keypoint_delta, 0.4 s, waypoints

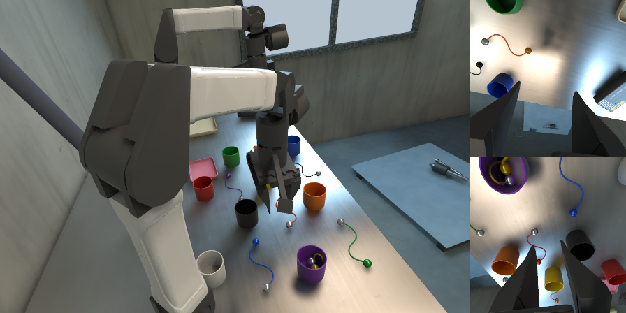R 44 404 402, -2 99 13, -99 0 -17, 36. L 6 350 833, 5 100 1, -22 0 97, 75. Camera 507, -6 56 83, 99 11 0

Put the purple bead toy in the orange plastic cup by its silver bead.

R429518608503500498503501500 L500500500500500500500500500
